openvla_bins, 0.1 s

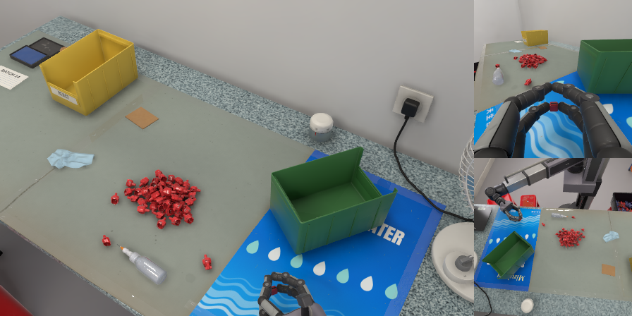R 71 247 906, -38 -43 82, 92 -28 28, 0, tips 18 -8 146, 18 5 146, -18 15 146, -18 -13 147. Camera 899, 0 -70 -72

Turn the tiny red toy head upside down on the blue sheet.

128 133 133 128 128 128 0 128 128 128 128 128 128 128 128 128 128 128 128
